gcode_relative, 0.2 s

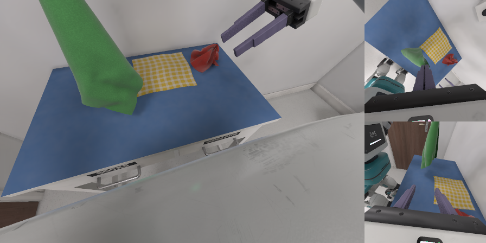R 437 -270 964, 4 84 -54, 100 -4 1, 66. L 455 79 1166, 18 -27 -95, 77 -56 31, 2. Base. Head -19 58. Camera 135 -22 1140, 50 -17 -85, -32 -95 0

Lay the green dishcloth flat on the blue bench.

T1 G91 G1 X1.3 Y12.6 Z-3.3 A1.7 B-0.7 C-1.2 S65.7
T2 G91 G1 X3.5 Y5.9 Z-2.4 A2.0 B-2.9 C-5.9 S3.9
